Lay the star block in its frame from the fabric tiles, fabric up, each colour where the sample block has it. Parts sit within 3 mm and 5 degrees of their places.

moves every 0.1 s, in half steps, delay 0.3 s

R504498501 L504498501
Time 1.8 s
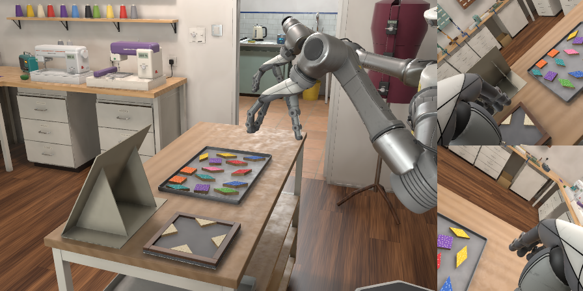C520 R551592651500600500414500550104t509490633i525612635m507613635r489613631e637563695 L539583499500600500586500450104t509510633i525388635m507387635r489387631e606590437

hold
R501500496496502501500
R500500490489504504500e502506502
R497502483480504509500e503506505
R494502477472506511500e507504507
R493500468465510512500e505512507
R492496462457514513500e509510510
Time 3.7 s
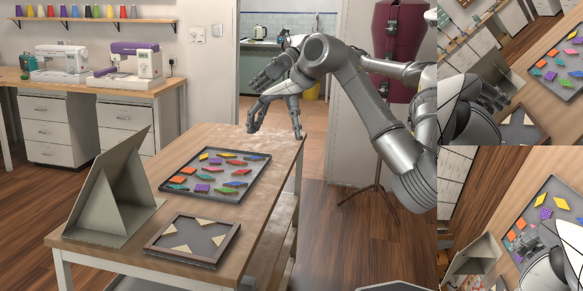C520 R541567624449498414448581528104t509490633i525612635m506613635r489613631e648571705 L539583499500600500586500449104t509510633i525388635m507387635r489387631e606590437

R504452511360512462500e500542500
R498478512367508457500e494542497
R490496525370510451500e495540495
R484506536372512444500e489532492
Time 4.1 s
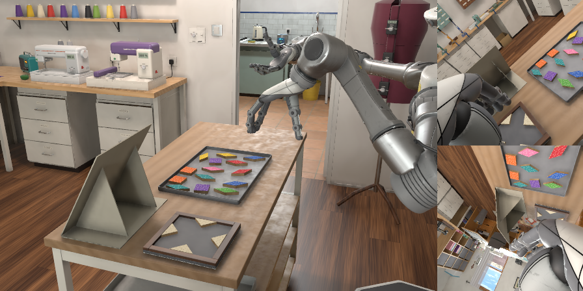C520 R539549633425446461470580448104t509490633i525612635m506613635r489613631e654575709 L539583500500600500586500449104t509510633i525388635m507387635r489387631e606590437

R484500534370510441500
R487510528374510440500
R491524519379510439500
R497544508385510436500
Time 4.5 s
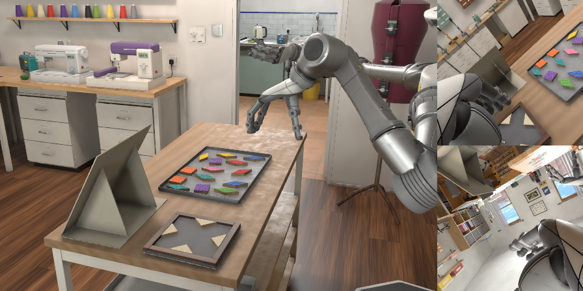C520 R534549640405471513483510402104t509490633i525612635m506613635r489613631e653581709 L539583500500600500586500449104t509510633i525388635m507387635r489387631e606590437

R505558497392512433500
R513566486402512433500e487500492
R520570477412516434500e487498492
R528572480418522433500e491494494
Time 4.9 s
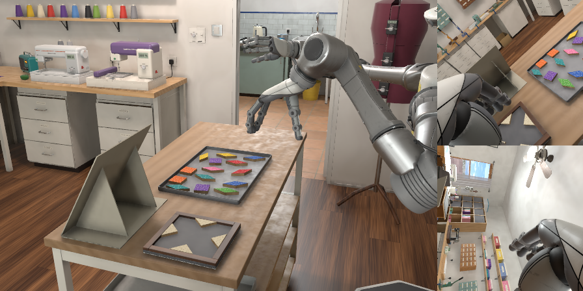C520 R532559644408536518463442428104t509490633i525612635m506613635r489613631e651583707 L539583499500600500586500450104t509510633i525388635m507387635r489387631e606590437

R532566501424532436500e500496500
R532552526435540442500e504494503
R532542540446544448500e507490505
R532536540455542456500e505486505
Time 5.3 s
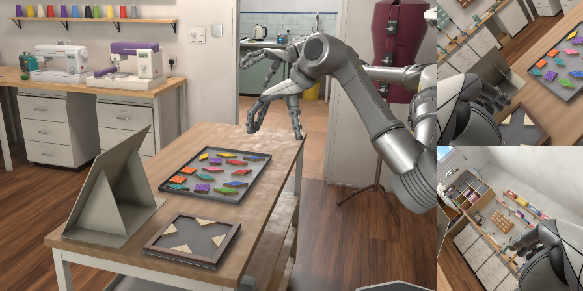C520 R537577639440579489423439479104t509490633i525612635m506613635r489613631e649583706 L539583499500600500586500450104t509510633i525388635m507387635r489387631e606590437

R531528534462538461500
R528524527471534467500
R527520523478530474500
R523514518483524479500
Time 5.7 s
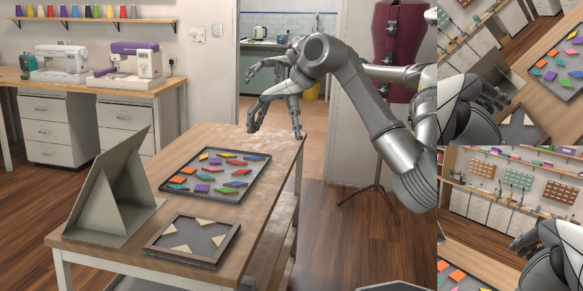C520 R545587646465589469407472526104t509490633i525612635m506613635r489613631e651582707 L539583500500600500586500450104t509510633i525388635m507387635r489387631e606590437

R518510515489518484500
R512504510493510491500
R508502503497504495500
hold
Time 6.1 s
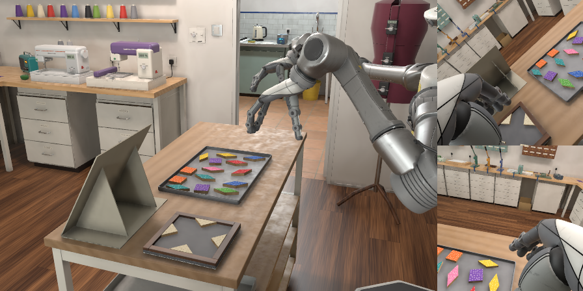C520 R550591650475588461412496547104t509490633i525612635m506613635r489613631e653581708 L539583499500600500586500450104t509510633i525388635m507387635r489387631e606590437

hold
hold
hold
hold
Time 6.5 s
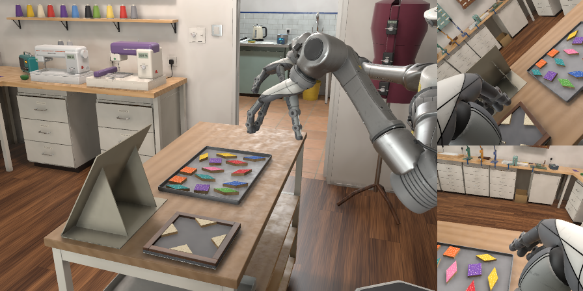C520 R551592651476588459414500550104t509490633i525612635m506613635r489613631e653581708 L539583499500600500586500450104t509510633i525388635m507387635r489387631e606590437

R506496503
hold
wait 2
R504498501 L502496500
R504492501e498492500 L502490500e498490502
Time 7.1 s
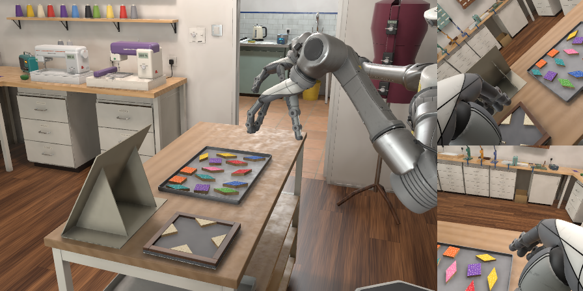C520 R551592651476588459413500550104t509490633i525612635m506613635r489613631e653580709 L539583499500600500586500450104t509510633i525388635m507387635r489387631e606590437

R504480501e498480500 L504480501e500480500
R504466501e498468498 L504468501e500468500
R504458499e496460497 L504456501e500456500
R504448501e496452497 L504446501e498448502
R504440501e494448497 L504440501e496444501
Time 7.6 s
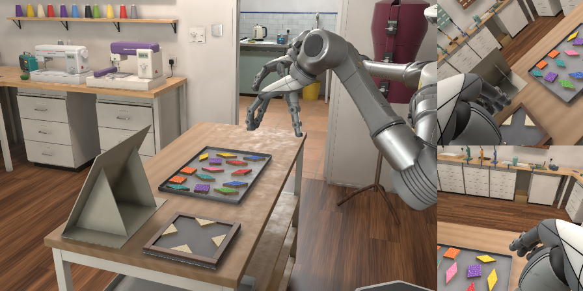C520 R551589651477588459413500550104t509490633i525612635m506613635r489613631e653578709 L539581499500600500586500450104t509510633i525388635m507387635r489387631e606588437

R502446500e496450497 L504446501e496448501
R502456500e496458497 L504454501e498456502
R504456501e496460497 L504456501e500458500
R504452501e496456497 L504454501e500452500
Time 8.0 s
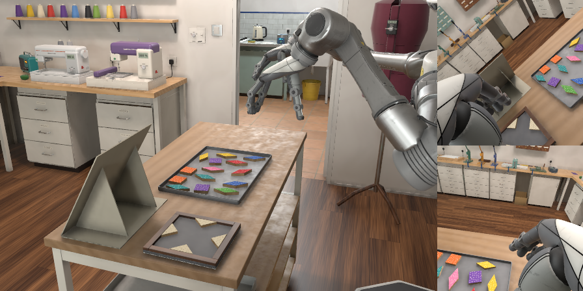C520 R551577651476588459413500550104t509490633i525612635m506613635r489613631e653568709 L539569499500600500586500449104t509510633i525388635m507387635r489387631e606577437

R504454501e498456498 L504454501e500454500
R504454501e498456498 L504454501e500452500
R504452501e496456497 L504452501e500450500
R504452503e496456497 L504450501e498452502
